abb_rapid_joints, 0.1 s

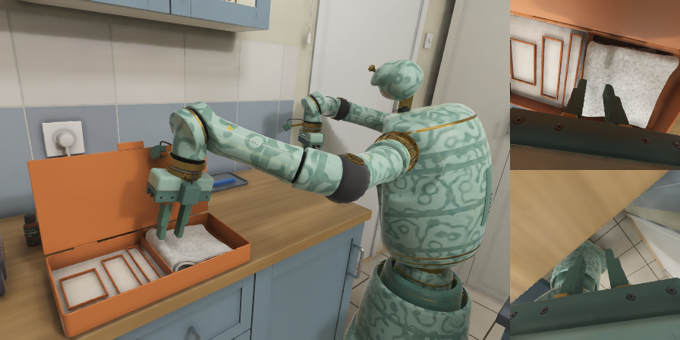R joints 121 -9 -83 88 141 -118 -88, 425 122 59, 0 0 -100, 72 -69 0, 30. L joints 52 92 -14 63 117 -116 -8, 422 749 67, 15 17 -97, -28 -94 -21, 26. Torso joints 136. Base. Camera 2 1107 378, 52 -79 -32, -83 -56 6
T_ROB_R: MoveAbsJ [120.8,-8.8,-82.7,88.4,140.6,-117.9,-88.1], vmax, fine, tool0;
T_ROB_R: g_MoveTo 30.1;
T_ROB_L: MoveAbsJ [52.3,92.0,-14.4,63.1,117.2,-116.2,-8.2], vmax, fine, tool0;
T_ROB_L: g_MoveTo 26.1;
Set_torso [136.1];
Set_base [0.0,0.0,0.0];

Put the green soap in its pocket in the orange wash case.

T_ROB_R: MoveAbsJ [120.6,-8.7,-82.7,88.6,140.4,-117.8,-88.1], vmax, fine, tool0;
T_ROB_L: MoveAbsJ [57.4,96.7,-18.9,69.3,124.7,-121.6,-7.7], vmax, fine, tool0;
Set_torso [137.1];
Set_base [-0.1,0.0,0.0];
